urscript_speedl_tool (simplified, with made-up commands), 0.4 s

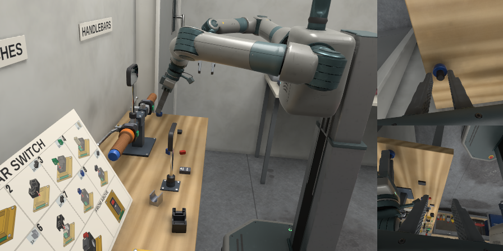R 102 335 1480, -7 70 -71, 100 0 -9, 49. L -110 518 1416, -34 94 3, -10 0 -100, 32. Base. Camera 553, 2 39 92, 100 -6 0

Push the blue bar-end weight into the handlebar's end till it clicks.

right: speedl(in_tool([0.000, 0.000, 0.000, 0.00, 0.00, 0.00]), a=5)
right: rq_move(157)
left: speedl(in_tool([-0.001, 0.000, 0.000, 0.00, 0.00, 0.00]), a=5)
left: rq_move(253)
set_base([0.000, 0.000, 0.000])
